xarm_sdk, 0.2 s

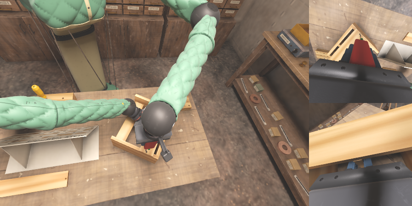R 767 86 79, 69 44 -57, 54 -84 0, 16. L 849 -41 313, -1 0 -100, -42 -91 1, 42. Base. Camera 950 -182 868, -35 39 -85, 58 80 13
right.set_servo_cartesian([766.7, 86.5, 79.3, -179.9, -54.9, 32.7])
right.set_gripper_position(120)
left.set_servo_cartesian([848.7, -40.7, 312.8, 179.7, 0.5, -24.8])
left.set_gripper_position(323)
base.move(0.0, 0.0, 0.0)

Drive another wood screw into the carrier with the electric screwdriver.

right.set_servo_cartesian([766.0, 85.8, 79.7, -180.1, -54.8, 32.7])
right.set_gripper_position(2)
left.set_servo_cartesian([848.9, -39.7, 300.5, 180.3, 0.2, -24.9])
left.set_gripper_position(247)
base.move(0.1, -0.1, 0.0)
